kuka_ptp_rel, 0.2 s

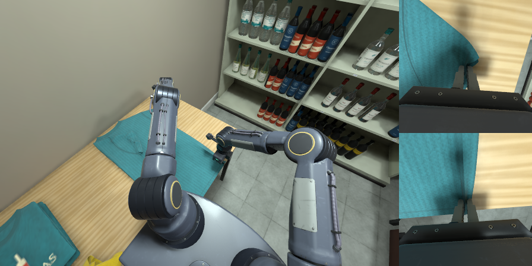R joints -28 83 21 75 -54 50 -11, 409 165 814, 0 0 -100, 100 -2 0, 7. L joints 32 73 -34 34 12 56 47, 531 639 816, 1 17 -99, 100 -1 1, 7. Torso joints 594. Base. Head 34 54. Camera 33 43 1597, 48 33 -82, 57 -82 0

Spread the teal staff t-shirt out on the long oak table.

R: PTP_REL {A1 -0.13, A2 -0.09, A3 -0.04, A4 0.35, A5 -0.07, A6 -0.27, A7 0.36}
R: GRIP(5.1)
L: PTP_REL {A1 -0.15, A2 0.10, A3 -0.27, A4 0.05, A5 -0.26, A6 0.20, A7 0.22}
L: GRIP(5.0)
